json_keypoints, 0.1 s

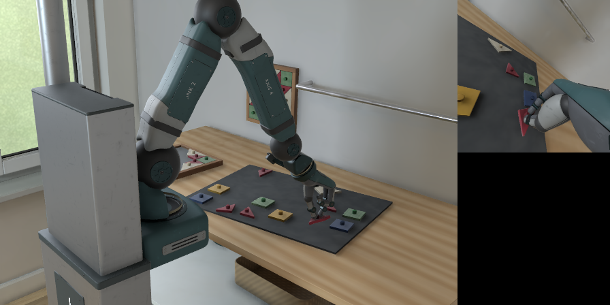R 485 -108 62, -1 0 -100, 96 -27 0, 0, tips 15 37 124, 16 56 125, 6 44 69. Base. Camera -555 -965 710, 61 71 -34, 76 -65 0
{"arm": {"points": [485.9, -107.8, 181.8, 475.6, -105.4, 61.9, 494.9, -110.9, 61.8], "thumb": [15.2, 36.7, 124.0], "index": [16.2, 55.8, 124.5], "middle": [6.5, 43.7, 68.8]}, "base": [0.0, 0.0, 0.000]}

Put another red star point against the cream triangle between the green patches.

{"arm": {"points": [504.8, -39.2, 193.5, 494.6, -38.1, 73.5, 514.5, -40.5, 73.5], "thumb": [15.3, 38.9, 123.4], "index": [16.2, 53.3, 123.9], "middle": [6.4, 43.5, 69.0]}}
